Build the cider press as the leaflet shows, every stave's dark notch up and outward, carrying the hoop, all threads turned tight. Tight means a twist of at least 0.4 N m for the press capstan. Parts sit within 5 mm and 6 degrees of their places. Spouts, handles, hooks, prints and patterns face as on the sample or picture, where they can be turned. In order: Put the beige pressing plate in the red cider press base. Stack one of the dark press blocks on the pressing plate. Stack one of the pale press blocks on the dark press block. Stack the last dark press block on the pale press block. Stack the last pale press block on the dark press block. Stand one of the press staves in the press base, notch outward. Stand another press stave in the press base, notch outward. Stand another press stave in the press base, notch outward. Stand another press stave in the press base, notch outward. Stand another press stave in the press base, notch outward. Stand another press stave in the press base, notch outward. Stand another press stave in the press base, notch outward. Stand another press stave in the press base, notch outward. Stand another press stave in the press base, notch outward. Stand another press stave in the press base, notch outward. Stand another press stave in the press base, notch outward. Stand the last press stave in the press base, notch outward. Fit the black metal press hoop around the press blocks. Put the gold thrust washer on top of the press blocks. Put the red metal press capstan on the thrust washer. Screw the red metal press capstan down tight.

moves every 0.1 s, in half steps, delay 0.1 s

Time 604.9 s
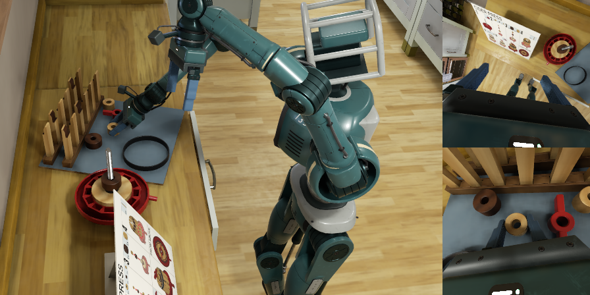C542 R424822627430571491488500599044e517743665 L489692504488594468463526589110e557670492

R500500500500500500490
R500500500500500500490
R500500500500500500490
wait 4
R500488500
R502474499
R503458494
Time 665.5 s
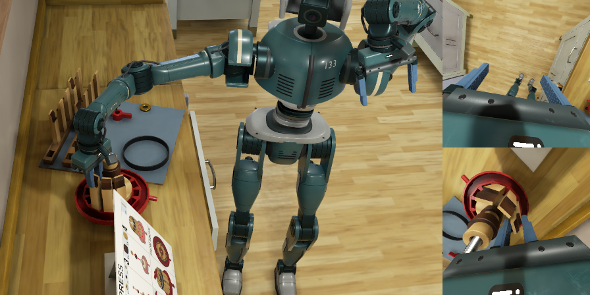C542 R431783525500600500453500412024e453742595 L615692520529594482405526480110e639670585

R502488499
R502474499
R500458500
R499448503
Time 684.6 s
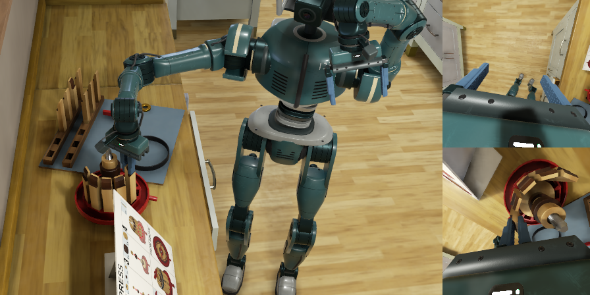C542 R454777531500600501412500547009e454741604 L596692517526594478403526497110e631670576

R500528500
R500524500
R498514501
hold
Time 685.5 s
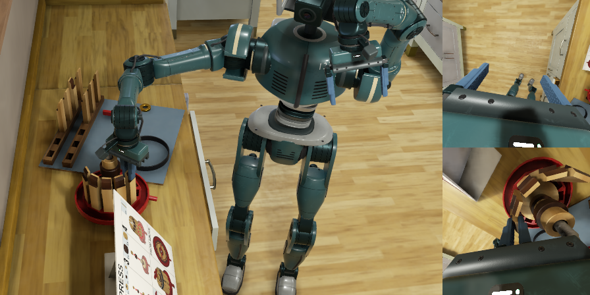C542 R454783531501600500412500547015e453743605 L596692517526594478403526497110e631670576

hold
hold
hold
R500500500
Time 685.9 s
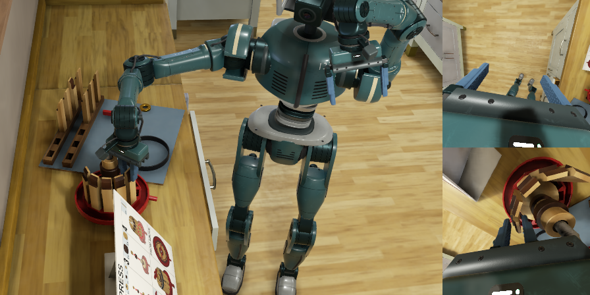C542 R454783531501600500412500547024e453743605 L596692517526594478403526497110e631670576

hold
hold
hold
hold
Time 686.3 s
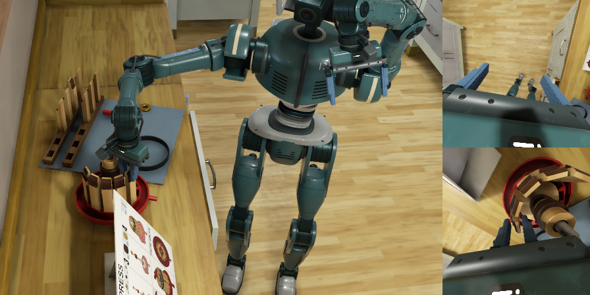C542 R454783531501600500412500547024e453743605 L596692517526594478403526497110e631670576

R500488500
R500474500
R500458500
R499448503500502500500
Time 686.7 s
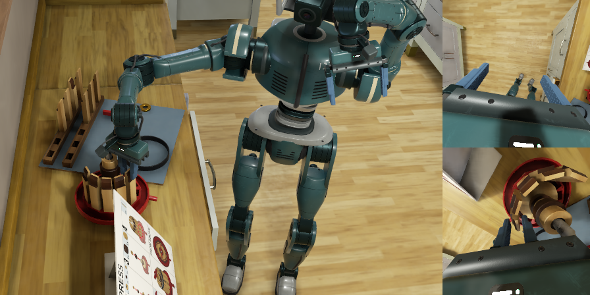C542 R454780531500600500412500547024e453742605 L596692517526594478403526497110e631670576

R497444518500512500500
R492450537500526500500
R473468569500552500500
R454486592500574500500
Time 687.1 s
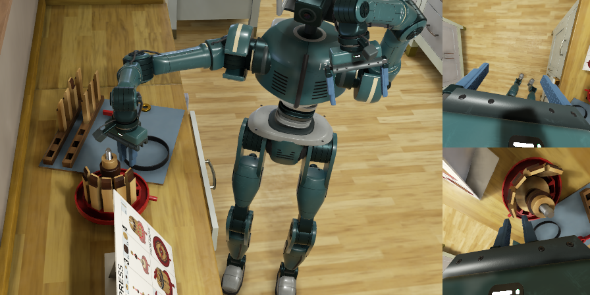C542 R453769535500600500417500555024e452739606 L596692517526594478403526497110e631670576

R440504600500584500500
R432512598502586499500
R425516594502584499500
R422518592500582500500
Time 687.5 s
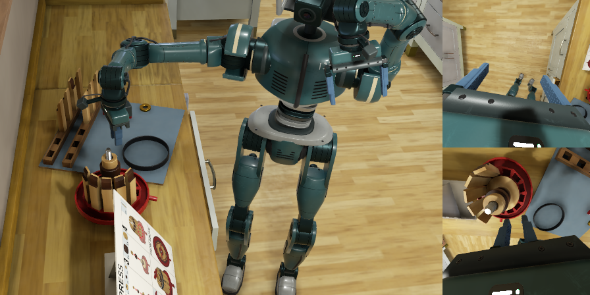C542 R443768553500600500454500589024e448739626 L596692517526594478403526497110e631671576

R422520592501584502500
R422520592501584502500
R421520590500584500500
R421520590500582500500
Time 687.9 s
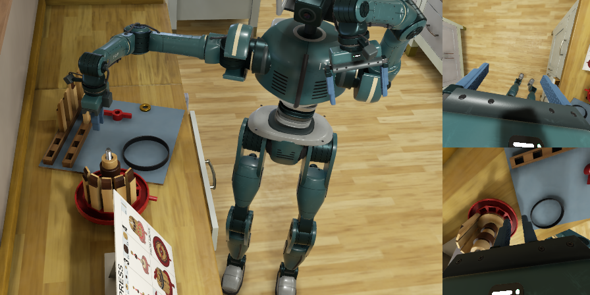C542 R424773575500600500523500597024e448737644 L596692517526594478403526497110e631671576

R422520592500582500500
R422520592500582500500e508498542
R421520590500584500500e510498529
R422520589500584500500e504498519
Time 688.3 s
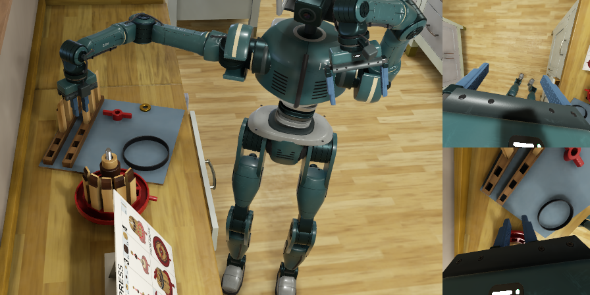C542 R407777595501600500576500566024e450735655 L596692517526594478403526497110e631670576

R425522590501582502500
R428522583501578502500
R442522571501564502500
R459518549500546500500
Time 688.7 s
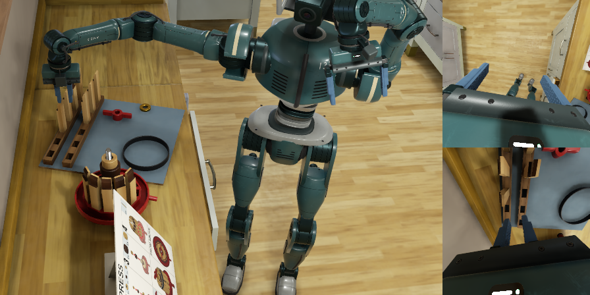C542 R390782614501600500600499510024e451734658 L596692517526594478403526497110e631670576

R479512524500524500500
R494504506501508502500
hold
hold
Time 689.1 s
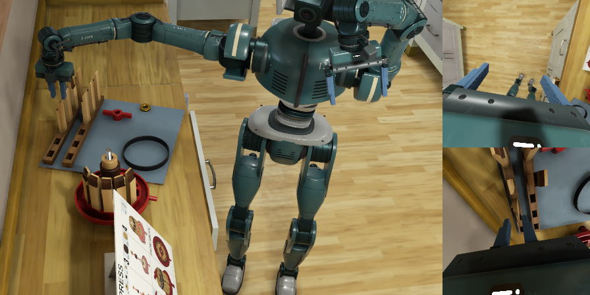C542 R385785620500600500599500487024e451735656 L596692517526594478403526497110e631670576

hold
R500508500500498500500
R500516500500496500500
R502526499
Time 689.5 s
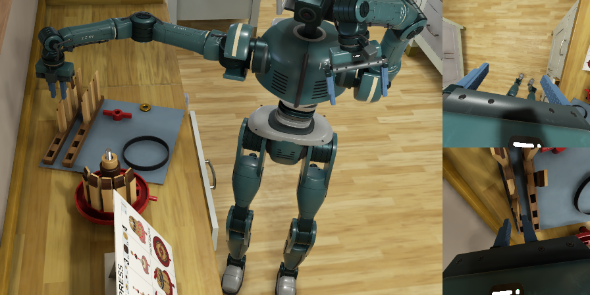C542 R385785621500600500599500488024e451735657 L596692517526594478403526497110e631670576

R500532500500498500500
R500534500
R500530500
R500520500
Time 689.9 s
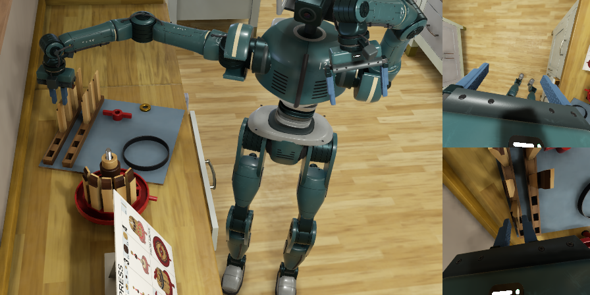C542 R385792621500600500599500489024e451735657 L596692517526594478403526497110e631670576

R500510500
hold
hold
R500500500500500500476
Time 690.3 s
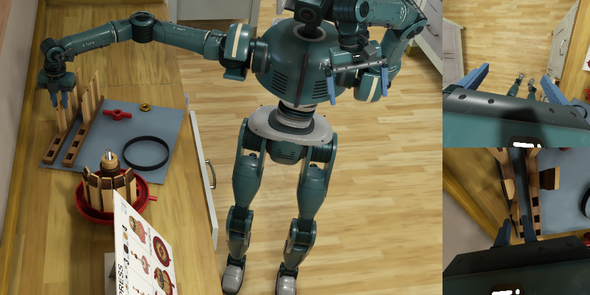C542 R385794621500600500599500489024e451735657 L596692517526594478403526497110e631670576

hold
hold
hold
hold
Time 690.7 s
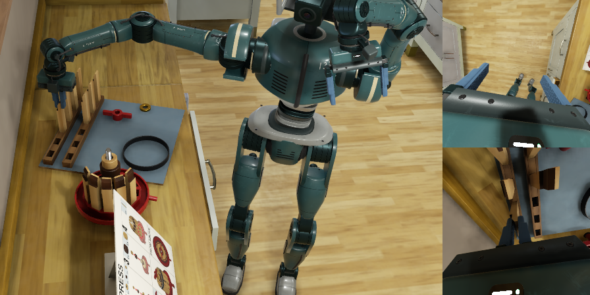C542 R385794621500600500599500489010e451735657 L596692517526594478403526497110e631670576

hold
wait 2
R500490500
R500476500
R500458500
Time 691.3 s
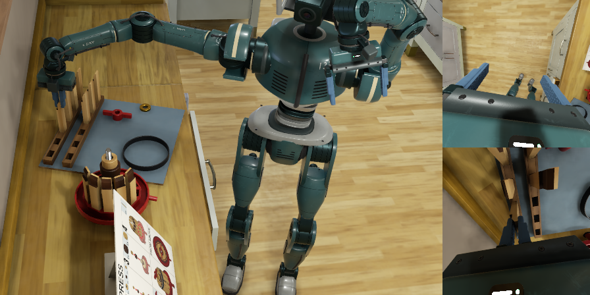C542 R385793621500600500599500489009e451735657 L596692517526594478403526497110e631670576

R503446498500498500500
R514444487500488500500
R526448473500470500500
R548458451500442500500e500504507
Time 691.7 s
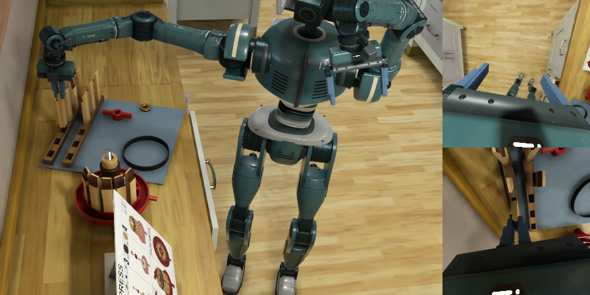C542 R387782619500600500600500496009e451734657 L596692517526594478403526497110e631670576

R567470433502416499500
R578478423502404499500
R583482417499400498500
R584484414499400498500
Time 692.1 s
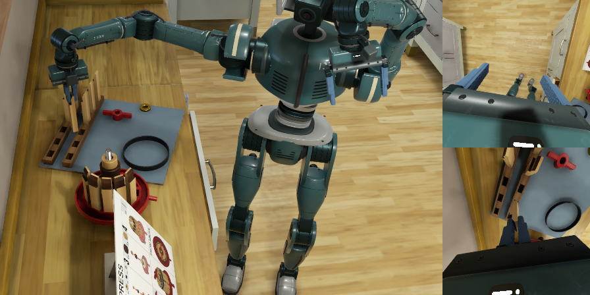C542 R401775604500600501584500555009e452734659 L596692517526594478403526497110e631670576

R584484414500400500500
R584486414502400499500
R585486416501400497500
R585484416499400498500
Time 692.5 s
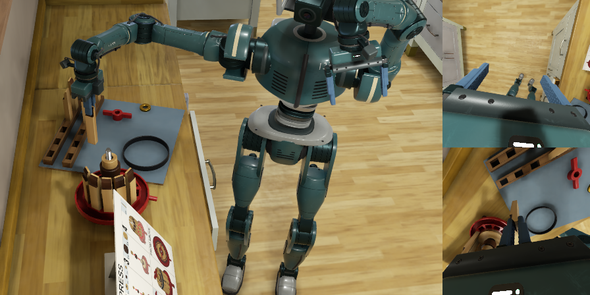C542 R420772586500600501523499597009e450735654 L596692517526594478403526497110e631670576

R585484416499400498500
R584484414500400500500
R582484415500400500500
R582488415500400500500e498506418 Le502500499
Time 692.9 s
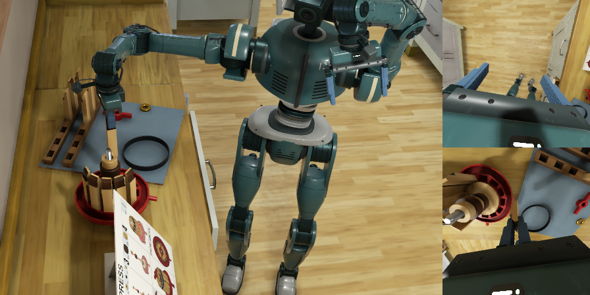C542 R436769570500600500459500591009e448737641 L596692517526594478403526497110e631670576

R581494413501402497500e503502413
R576502412499402498500
R568514414500406500500
R549520430500424500500
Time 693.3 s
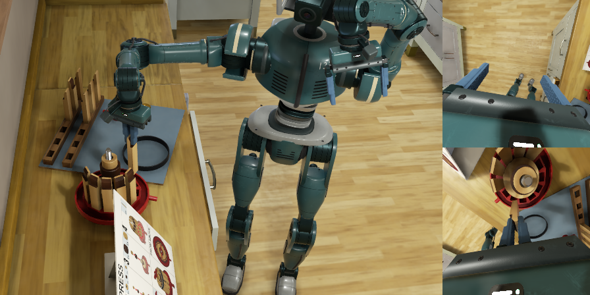C542 R455768549500600501405500531009e448739622 L596692517526594478403526497110e631670576

R533518449499444498500
R516510472499470498500
R505504493500490500500
hold
